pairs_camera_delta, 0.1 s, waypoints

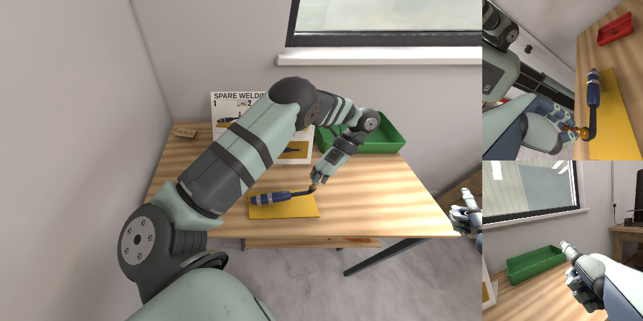R 464 117 450, -46 -21 86, 82 -48 32, 0, tips 55 80 67, 19 34 50, 5 31 48, -10 29 45. L 235 56 583, 3 65 76, 76 -50 41, 4, tips 13 -29 104, 20 -44 105, 5 -48 105, -8 -35 51. Base. Head 52 49. Camera 1488, 0 -66 -75

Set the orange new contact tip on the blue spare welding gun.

R: position x=+0 y=+0 z=+0 rotation rx=+0.2 ry=-0.6 rz=-0.1 grip=+1 thumb thumb_x=-1 thumb_y=+0 thumb_z=+0 index index_x=+0 index_y=+4 index_z=-2 middle middle_x=+0 middle_y=+5 middle_z=-3 ring ring_x=+0 ring_y=+2 ring_z=-3 | L: position x=-2 y=-1 z=+1 rotation rx=-1.1 ry=-34.4 rz=-39.1 grip=+15 thumb thumb_x=-1 thumb_y=+6 thumb_z=+1 index index_x=-1 index_y=-12 index_z=+0 middle middle_x=+0 middle_y=-7 middle_z=+0 ring ring_x=+0 ring_y=+2 ring_z=+5 | base forward=+0 left=+1 turn_left=+0.0 | head pan=-0.1 tilt=+0.0
